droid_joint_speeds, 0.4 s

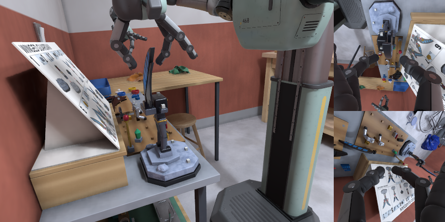R joints 125 60 -127 81 -71 54 -8, 546 -351 291, -2 63 -77, -55 64 53, 12, tips 0 -18 144, 23 100 132, 0 12 144, -23 100 132. L joints 125 33 -128 79 -65 50 -46, 604 208 304, -8 -34 -94, 99 -9 -5, 39, tips 0 29 144, 23 -95 135, 0 -28 146, -23 -95 135. Torso joints 748. Base. Camera 706 629 345, -29 -89 -34, -94 34 -8

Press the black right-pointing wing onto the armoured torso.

[-0.47, -0.29, 0.06, -0.58, -0.13, 0.41, 0.61, 0.85, 0.000, -0.021, 0.008, 0.000, 0.005, -0.005, 0.000, 0.036, 0.017, 0.000, 0.005, -0.005, 0.20, 0.13, 0.01, 0.00, -0.14, 0.11, -0.03, 0.62, 0.000, 0.000, 0.000, 0.000, -0.010, -0.008, 0.000, 0.000, 0.000, 0.000, -0.005, -0.004, 0.000, 0.000, 0.000, 0.000]
